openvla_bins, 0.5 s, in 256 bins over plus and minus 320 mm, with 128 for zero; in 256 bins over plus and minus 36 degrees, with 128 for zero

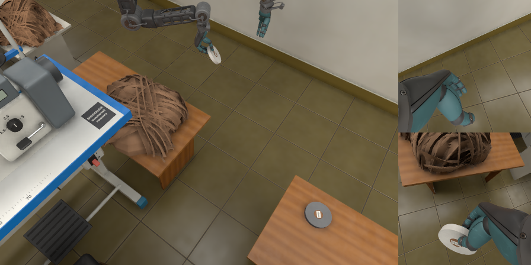R 57 -441 1483, 62 40 67, -79 36 51, 11, tips 15 33 124, 20 59 125, 4 59 125, -13 59 121. L 360 -561 1585, -22 89 39, -29 32 -90, 50, tips 15 -14 124, 21 -79 126, 4 -79 125, -12 -79 122. Base. Camera 1611, 0 -54 -84

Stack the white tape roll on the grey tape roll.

128 128 128 128 128 128 0 128 128 128 128 128 128 128 128 128 128 128 128 128 128 128 128 128 128 133 128 128 128 128 128 128 128 128 128 128 128 128 185 153 191
